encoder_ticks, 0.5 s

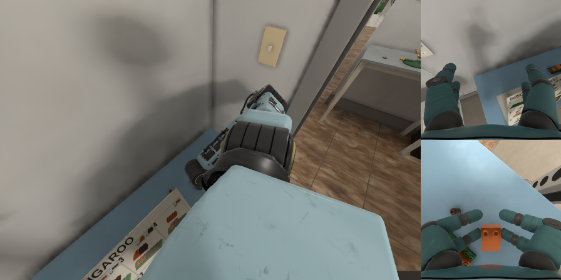R joints -8 76 -50 130 50 -80 -56, 142 -318 49, -36 -16 -92, -38 93 -1, 22, tips 19 -19 109, 19 19 109, -19 21 111, -19 -22 111. L joints 12 37 25 141 -104 97 -93, 423 237 437, 63 -52 -58, -63 -78 1, 112, tips 19 66 131, 19 -66 131, -19 -66 131, -19 66 131. Torso joints 757. Base. Head -67 50. Camera 82 -71 713, 25 -59 -76, -92 -39 0
1963,2917,1484,3526,2619,1132,1406,22,19,-19,109,19,19,109,-19,21,111,-19,-22,111,2180,2465,2331,3650,866,3152,992,112,19,66,131,19,-66,131,-19,-66,131,-19,66,131,757,0,0,2048,1288,2615

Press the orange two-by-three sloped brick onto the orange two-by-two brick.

2001,3172,1554,3560,2991,1332,1604,22,19,-19,109,19,19,109,-19,13,105,-19,-12,106,2181,2465,2332,3651,867,3153,993,112,19,66,131,19,-66,131,-19,-66,131,-19,66,131,757,0,0,2048,1290,2615
